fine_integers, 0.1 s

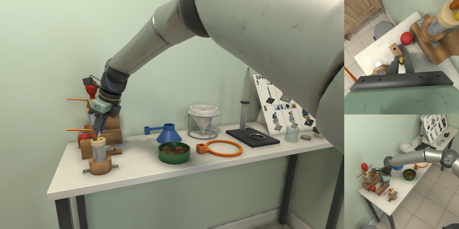R 757 173 93, 21 35 -92, 87 -50 1, 16. Base. Camera 80 143 316, 91 -32 -25, -33 -94 1
75657,17349,9288,-25051,-14468,-5288,1559,0,0,0

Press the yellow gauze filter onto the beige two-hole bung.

75616,17257,11988,-25057,-14462,-5291,757,5,-2,1
